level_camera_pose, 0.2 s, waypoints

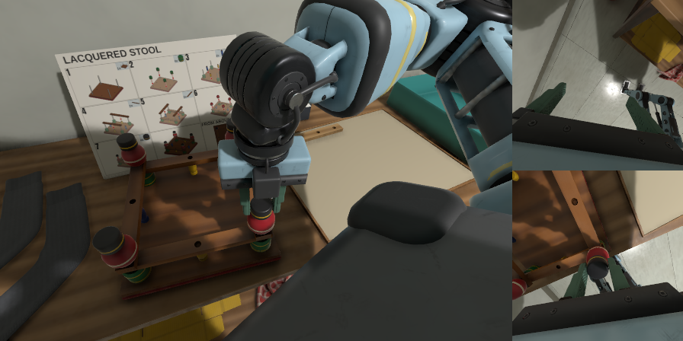R 8 312 216, 0 100 0, 100 0 9, 37. L -536 312 -288, 0 100 0, 78 0 63, 110. Base. Head -39 47. Camera 468, 0 73 68, 100 0 0
R502578304500600500600500509037 L366578178500600500578500563110 B500500500 E500500

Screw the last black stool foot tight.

R502578304499600500600501508050
